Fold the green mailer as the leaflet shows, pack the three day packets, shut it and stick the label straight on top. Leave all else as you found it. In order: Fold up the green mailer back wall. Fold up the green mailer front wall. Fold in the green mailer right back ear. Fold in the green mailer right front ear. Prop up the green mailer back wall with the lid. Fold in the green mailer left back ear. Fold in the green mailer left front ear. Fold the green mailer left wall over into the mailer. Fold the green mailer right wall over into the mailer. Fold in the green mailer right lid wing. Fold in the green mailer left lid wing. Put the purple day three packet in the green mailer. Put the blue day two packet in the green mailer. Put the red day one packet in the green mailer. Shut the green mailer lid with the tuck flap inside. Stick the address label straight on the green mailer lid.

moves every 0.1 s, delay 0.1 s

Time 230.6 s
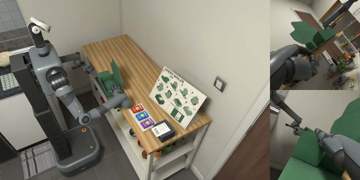C545 R449811547463581546480445581026t558603574i533640600m506653602r478644597e406769454 L383826632555574460441568544000t535423595i530390621m506460565r487463559e298766605

Lt500507507m500501504
Rt504498500r500499501 Lt497527522i500502501m500500522r500499501
Lt490561530i500503502m500473551r500499504
Rt503499500 Lt487572521i500503502m500440553r500499505
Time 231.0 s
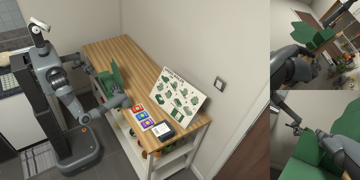C545 R449811547463581546480445581026t555604574i533640600m506653602r478644597e406769454 L383826632555574460441568544000t534438610i529391621m506462580r487462560e298766605

Rr501498502 Lt486558507m500442534r500499505
Rt503499501 Lt490537496m500462508r500498504
Rr501498503 Lm500481500
Rt505498501r501498504 Lm500490499
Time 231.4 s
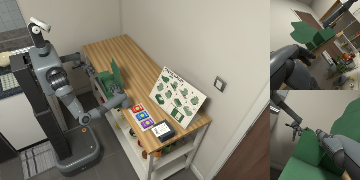C545 R449811546463581546480445581026t555604574i533640600m506653602r478644596e406769454 L383826632555574460441568544096t518510623i529393623m506398625r487460566e298766605

hold
Rt504498500r501498503
Rt504498500i500500499
hold
